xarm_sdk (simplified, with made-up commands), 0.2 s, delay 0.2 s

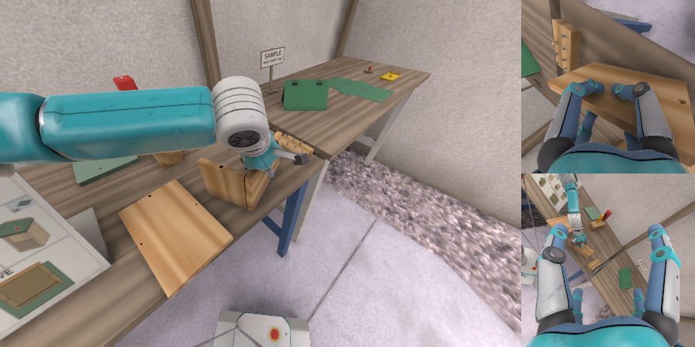R 398 -326 1435, 27 85 -46, 94 -34 -6, 126, tips 0 -73 123, 72 0 123, 0 72 123, -72 0 123. L 474 23 943, 52 -13 -85, -78 -47 -41, 17, tips 0 14 121, 16 0 122, 0 -16 122, -16 0 122. Base. Head 5 46. Camera 156 7 1235, 69 6 -72, 9 -100 0
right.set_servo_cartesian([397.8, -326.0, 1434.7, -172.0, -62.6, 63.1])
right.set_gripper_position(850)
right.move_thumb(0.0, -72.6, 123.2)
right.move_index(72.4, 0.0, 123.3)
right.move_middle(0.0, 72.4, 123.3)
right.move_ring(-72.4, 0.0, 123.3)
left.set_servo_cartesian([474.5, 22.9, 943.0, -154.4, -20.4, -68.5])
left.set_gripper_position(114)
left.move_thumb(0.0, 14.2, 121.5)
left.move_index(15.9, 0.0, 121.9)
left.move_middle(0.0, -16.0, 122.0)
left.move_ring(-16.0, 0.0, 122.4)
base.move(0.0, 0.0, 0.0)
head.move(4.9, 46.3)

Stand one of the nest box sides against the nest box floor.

right.set_servo_cartesian([397.7, -326.0, 1434.7, -172.1, -62.6, 63.2])
right.move_thumb(0.0, -72.5, 123.2)
right.move_ring(-72.3, 0.0, 123.3)
left.set_servo_cartesian([475.3, 25.5, 943.7, -154.4, -20.4, -68.6])
left.set_gripper_position(11)
left.move_thumb(0.0, -16.8, 97.4)
left.move_index(-29.1, -2.0, 67.9)
left.move_middle(0.0, 28.0, 61.0)
left.move_ring(29.0, -1.0, 61.4)
base.move(-0.2, 0.0, 0.0)
